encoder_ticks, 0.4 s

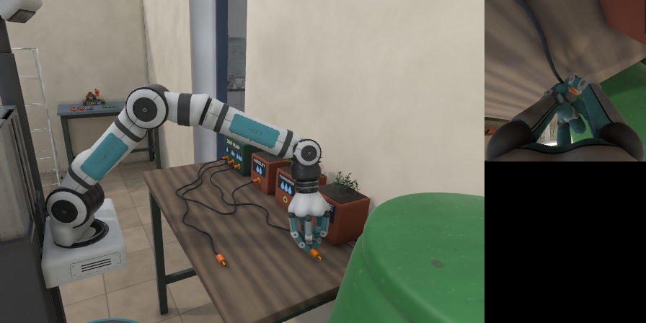R joints 29 34 77 -16 63 73, 599 -370 844, -2 -27 -96, -8 -96 28, 23, tips 0 31 89, 9 -1 146, -8 -14 107, 3 -10 124, -11 -2 147. Torso joints 460. Base. Camera 95 -908 1338, 45 83 -34, 88 -47 2
2377,2435,2927,1862,2764,2873,23,0,31,89,9,-1,146,-8,-14,107,3,-10,124,-11,-2,147,460,0,0,2048

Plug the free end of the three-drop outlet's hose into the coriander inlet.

2340,2360,3009,1881,2723,2713,31,0,28,100,-6,1,137,-13,-17,93,13,-18,106,2,-1,140,460,0,0,2048
